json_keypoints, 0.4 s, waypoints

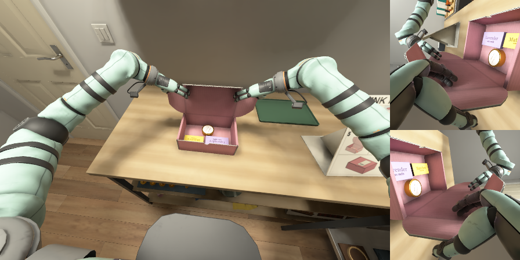R 574 -137 186, 51 23 -83, -24 96 12, 63, tips 12 1 104, 18 76 106, 4 77 105. L 578 131 185, 51 -24 -83, 26 96 -12, 63, tips 12 -1 104, 18 -77 105, 4 -77 105. Base. Head 6 44. Camera 140 9 510, 62 8 -78, 11 -99 -1
{"right": {"points": [512.2, -164.0, 284.8, 583.8, -176.7, 180.8, 564.2, -96.9, 190.4], "thumb": [11.8, 1.2, 104.5], "index": [17.7, 76.4, 105.7], "middle": [4.2, 76.7, 105.1]}, "left": {"points": [516.7, 159.4, 284.4, 588.4, 170.6, 180.3, 567.0, 91.2, 189.9], "thumb": [11.9, -1.2, 104.2], "index": [17.7, -76.5, 105.0], "middle": [3.7, -76.6, 105.3]}, "base": [0.0, 0.0, 0.000], "head": [0.112, 0.763]}

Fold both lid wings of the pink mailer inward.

{"right": {"points": [492.7, -131.6, 281.7, 565.0, -156.1, 184.2, 566.0, -95.5, 188.8], "thumb": [12.8, 16.2, 104.5], "index": [17.7, 66.7, 105.7], "middle": [3.9, 68.1, 105.1]}, "left": {"points": [496.3, 127.4, 281.3, 568.9, 160.7, 182.9, 568.3, 79.4, 188.7], "thumb": [12.4, -2.4, 104.5], "index": [17.7, -76.7, 105.0], "middle": [3.3, -76.5, 105.4]}, "base": [0.1, -0.1, 0.000]}
